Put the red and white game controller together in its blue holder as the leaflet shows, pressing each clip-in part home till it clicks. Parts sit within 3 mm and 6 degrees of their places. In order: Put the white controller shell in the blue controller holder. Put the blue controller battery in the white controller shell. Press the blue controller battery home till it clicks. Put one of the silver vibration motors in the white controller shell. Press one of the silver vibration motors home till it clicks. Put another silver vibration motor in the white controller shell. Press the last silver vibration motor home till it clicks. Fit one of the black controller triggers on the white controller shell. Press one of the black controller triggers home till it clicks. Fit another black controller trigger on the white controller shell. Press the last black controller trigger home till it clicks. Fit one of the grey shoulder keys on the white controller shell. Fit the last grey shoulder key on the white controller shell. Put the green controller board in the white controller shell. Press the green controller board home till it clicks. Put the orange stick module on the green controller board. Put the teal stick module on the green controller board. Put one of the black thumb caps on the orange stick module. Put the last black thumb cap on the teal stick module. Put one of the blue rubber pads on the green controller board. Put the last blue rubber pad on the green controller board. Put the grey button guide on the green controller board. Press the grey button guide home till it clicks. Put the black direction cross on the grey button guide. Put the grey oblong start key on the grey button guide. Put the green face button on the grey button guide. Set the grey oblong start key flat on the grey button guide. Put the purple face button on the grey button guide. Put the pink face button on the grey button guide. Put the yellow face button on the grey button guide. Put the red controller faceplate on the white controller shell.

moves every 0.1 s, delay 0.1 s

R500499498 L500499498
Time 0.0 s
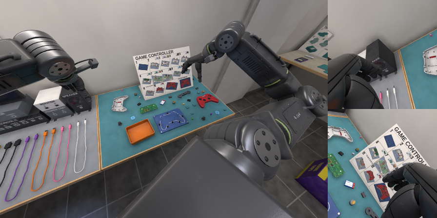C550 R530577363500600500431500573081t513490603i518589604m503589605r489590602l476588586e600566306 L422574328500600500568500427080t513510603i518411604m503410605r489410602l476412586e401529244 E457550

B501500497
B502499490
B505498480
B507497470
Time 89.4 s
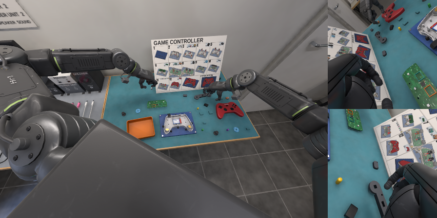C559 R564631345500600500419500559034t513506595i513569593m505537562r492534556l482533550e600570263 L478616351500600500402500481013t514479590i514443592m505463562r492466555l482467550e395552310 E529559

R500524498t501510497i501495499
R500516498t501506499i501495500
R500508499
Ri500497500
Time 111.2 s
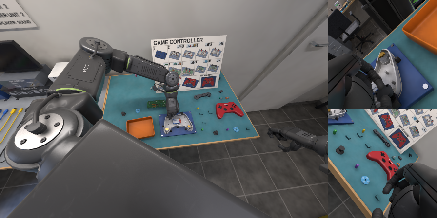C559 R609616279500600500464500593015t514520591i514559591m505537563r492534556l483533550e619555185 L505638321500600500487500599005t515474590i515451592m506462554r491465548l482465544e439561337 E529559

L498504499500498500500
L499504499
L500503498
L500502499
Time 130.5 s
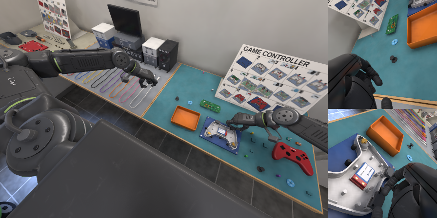C559 R586637303500600499412500548011t515522591i515554592m505538554r491535548l482534544e621563227 L478615351500600500402500481012t514478590i514443592m506463563r491466556l482467550e394554310 E529559

R500502500500499500500
R499503500
R499503500
R499503500
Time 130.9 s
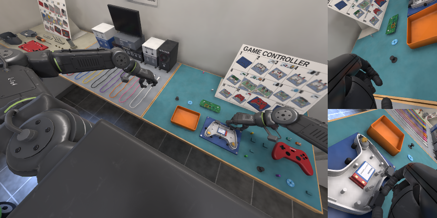C559 R586637303500600499412500547011t514522591i515554592m505538554r491535548l482534544e621564228 L478615351500600500402500481012t514478590i514443592m506463563r491466556l482467550e394554310 E529559

R500504499
R499505498
R499506498
R499506498
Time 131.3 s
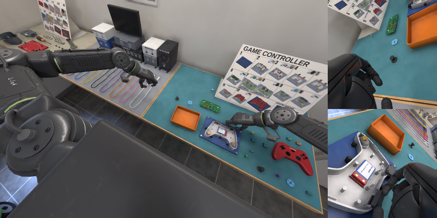C559 R587638303500600499412500547011t514522590i515554592m505538554r491535548l482534544e620564228 L478615351500600500402500481012t514478590i514443592m506463563r491466556l482467550e394554310 E529559

R499499499
hold
hold
R500499498t502504499i500494497
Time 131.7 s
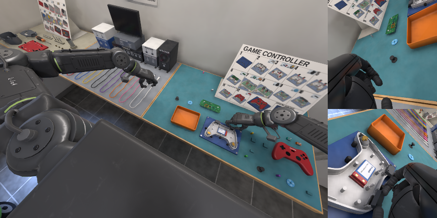C559 R586638303500600499412500547011t514522591i515554592m505538554r491535548l482534544e620564228 L478615351500600500402500481012t514478590i514443592m506463563r491466556l482467550e394554310 E529559

hold
hold
R499498498
R500496498
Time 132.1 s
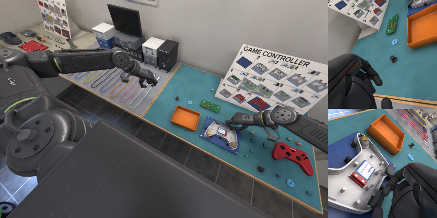C559 R586638303500600499412500547011t514522591i515554592m505538554r491535548l482534544e620564228 L478615351500600500402500481012t514478590i514443592m506463563r491466556l482467550e394554309 E529559

R500496498504501497500
R500497498508502494500t502503498i501495498
R500498498512503492500t500502498i500497499m500500501r500500501l500500501
R500498498513503491500m500499502
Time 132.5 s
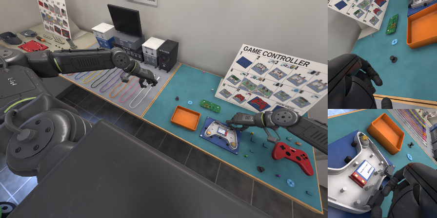C559 R587637303505600506413502549011t516522591i515554591m505538554r491535549l482534544e621563225 L478615351500600500402500481012t514478590i514443592m506463563r491466556l482467550e394554310 E529559

R501499498514503490500r500500502
R500499498513502491500l501500501
R500499498509502494500
R499499498505501497500
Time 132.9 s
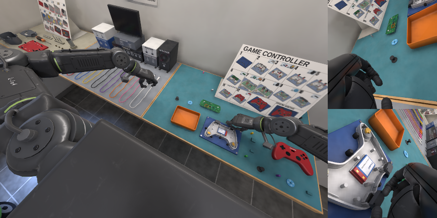C559 R587637303515597519415503552011t516522591i515554592m505537556r491535550l482534545e622562221 L478615351500600500402500481012t514478590i514443592m506463563r491466556l482467550e394554310 E529559

hold
hold
hold
R500499499
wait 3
